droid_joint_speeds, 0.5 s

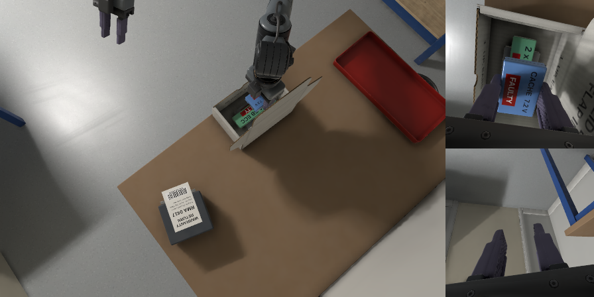R joints 14 26 -46 112 -6 -78 57, 493 -100 135, 58 0 -81, 0 100 0, 40. L joints 10 5 11 97 7 -108 -45, 473 355 109, 0 1 -100, 45 89 1, 49. Torso joints 571. Base. Camera 839 405 939, -22 -10 -97, -43 91 0

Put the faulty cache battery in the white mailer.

[0.00, 0.00, 0.00, 0.00, 0.00, 0.00, 0.00, 0.58, 0.07, 0.00, -0.04, -0.08, 0.00, 0.01, 0.03, 0.53, 0.000, 0.000, 0.000, 0.000]
